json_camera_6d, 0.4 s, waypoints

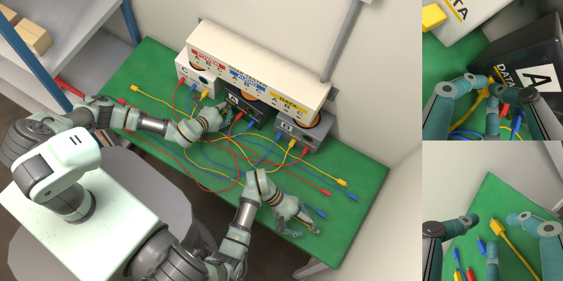R 307 276 1310, 70 63 34, -45 2 89, 44, tips 0 -30 147, 26 15 147, -26 15 146. L 58 -113 1465, 59 -39 71, 31 -70 -64, 4, tips 0 2 144, 17 -6 145, -8 -5 147. Base. Camera 1372, -3 -38 -93
{"right": {"position": [0.307, 0.276, 1.310], "rotation": [-0.550, 0.779, -0.301, -0.453, 0.024, 0.891], "gripper": 0.044, "thumb": [0.000, -0.030, 0.147], "index": [0.026, 0.015, 0.147], "middle": [-0.026, 0.015, 0.146]}, "left": {"position": [0.058, -0.113, 1.465], "rotation": [-0.745, -0.601, 0.289, 0.313, -0.698, -0.644], "gripper": 0.004, "thumb": [0.000, 0.002, 0.144], "index": [0.017, -0.006, 0.145], "middle": [-0.008, -0.005, 0.147]}, "base": [0.000, 0.000, 0.000]}

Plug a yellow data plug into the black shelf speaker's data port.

{"right": {"position": [0.307, 0.275, 1.311], "rotation": [-0.550, 0.779, -0.302, -0.453, 0.025, 0.891], "gripper": 0.044, "thumb": [0.000, -0.030, 0.147], "index": [0.027, 0.015, 0.147], "middle": [-0.026, 0.015, 0.146]}, "left": {"position": [0.062, -0.119, 1.468], "rotation": [-0.746, -0.601, 0.289, 0.307, -0.694, -0.651], "gripper": 0.011, "thumb": [-0.001, -0.008, 0.138], "index": [-0.011, 0.003, 0.129], "middle": [0.018, 0.009, 0.127]}, "base": [0.000, 0.000, 0.000]}
